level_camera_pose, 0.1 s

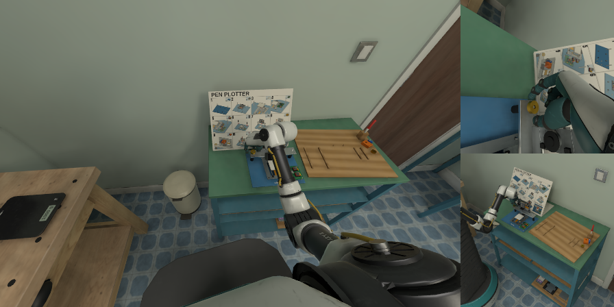R 115 576 504, 10 97 23, -90 -1 43, 10, tips 1 29 125, 29 65 126, 6 44 71, -10 41 64, -22 40 58. Base. Head -15 48. Camera 655, 0 76 65, 100 -1 0
R529644376510597523410499543010t500500500i500500500m500500500r500500500l500500500 B500500500 E500500

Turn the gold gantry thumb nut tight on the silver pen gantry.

R529644376510597523410500543000t502510500i499491499m500500502r500500501l500500502
